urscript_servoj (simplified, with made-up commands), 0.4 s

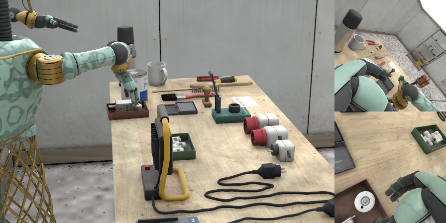R joints 94 20 79 73 84 94 -12, 476 -127 74, 29 29 -91, -31 -87 -38, 43, tips 13 11 104, 18 67 105, 4 67 105. L joints 144 75 59 129 117 25 -83, 370 80 342, -1 -99 -11, -95 -3 32, 81, tips 13 10 103, 18 -89 104, 3 -89 105. Torso joints 748. Camera -959 -1463 718, 73 59 -33, 63 -78 -2
right: servoj([1.6436, 0.3465, 1.3828, 1.2827, 1.4635, 1.6424, -0.2078])
right: rq_move(119)
right: set_thumb([0.013, 0.011, 0.104])
right: set_index([0.018, 0.067, 0.105])
right: set_middle([0.004, 0.067, 0.105])
left: servoj([2.5184, 1.3116, 1.0232, 2.2564, 2.0451, 0.4359, -1.4449])
left: rq_move(0)
left: set_thumb([0.013, 0.010, 0.103])
left: set_index([0.018, -0.089, 0.104])
left: set_middle([0.003, -0.089, 0.105])
set_torso([0.748])

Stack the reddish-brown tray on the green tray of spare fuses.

right: servoj([1.6069, 0.3322, 1.4232, 1.1821, 1.5797, 1.6876, -0.0415])
right: rq_move(118)
left: servoj([2.5192, 1.3111, 1.0232, 2.2567, 2.0444, 0.4357, -1.4436])
